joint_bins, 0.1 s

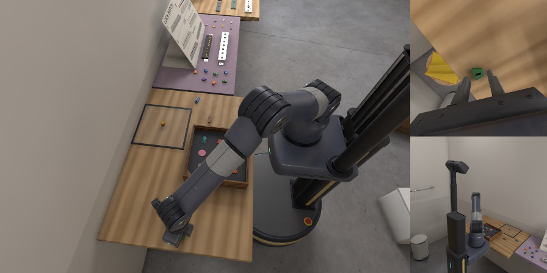R joints -46 66 54 0 60 61, 477 428 38, 0 0 -100, -27 -96 0, 38. Torso joints 525. Base. Camera 382 596 871, 6 -56 -83, -99 -12 1

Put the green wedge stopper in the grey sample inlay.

128 129 128 128 127 128 88 128 128 128 128
